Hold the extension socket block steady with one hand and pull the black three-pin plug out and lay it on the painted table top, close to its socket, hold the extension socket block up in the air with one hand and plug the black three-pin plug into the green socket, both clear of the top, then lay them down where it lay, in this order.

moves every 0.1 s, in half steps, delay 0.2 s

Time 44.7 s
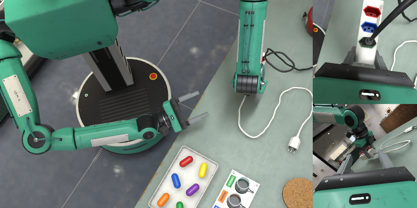C565 R499773372594485530533557425072e357760344 L545792399519587545591501459048e535673436

hold
hold
hold
L498510501
L497526499
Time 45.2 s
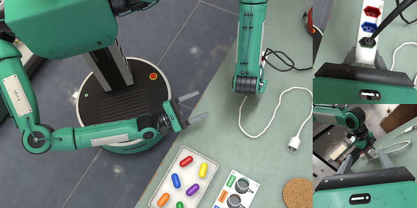C565 R499773372594485530533557425072e357760344 L545793399521587546591500459048e535673434

L499536498501500502500
L499534498
L498526501
L499516503
L496506501
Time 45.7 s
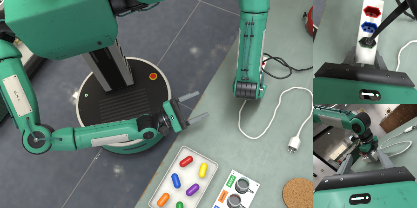C565 R499773372594485530533557425072e357760344 L545801399520587546591501459048e536677431

hold
L498498501
hold
L499498503500500500524
hold
hold
